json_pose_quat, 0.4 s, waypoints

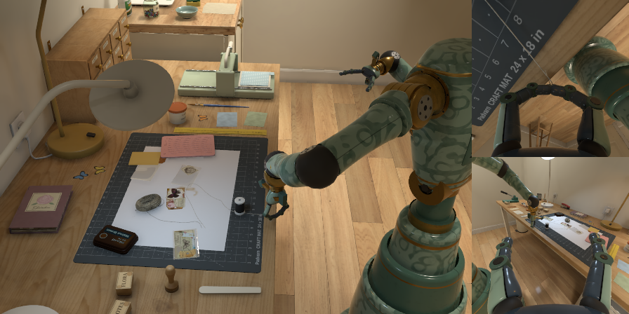R 355 -64 245, -2 100 -7, 98 3 17, 83, tips 0 -50 96, 0 49 97. L 249 350 17, -1 0 -100, -13 -99 0, 0, tips 0 4 83, 0 -3 83. Camera -513 1136 940, 63 -54 -56, -65 -76 0
{"right": {"position": [0.355, -0.064, 0.245], "rotation": [0.443, -0.464, -0.566, -0.518], "gripper": 0.083, "thumb": [0.000, -0.050, 0.096], "index": [0.000, 0.049, 0.097]}, "left": {"position": [0.249, 0.350, 0.017], "rotation": [0.002, -0.998, 0.067, 0.004], "gripper": 0.000, "thumb": [0.000, 0.004, 0.083], "index": [0.000, -0.003, 0.083]}}

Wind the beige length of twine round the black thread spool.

{"right": {"position": [0.355, -0.065, 0.245]}, "left": {"position": [0.272, 0.321, 0.017], "rotation": [0.000, -0.997, -0.083, 0.005], "thumb": [0.000, 0.003, 0.083], "index": [0.000, 0.000, 0.082]}}
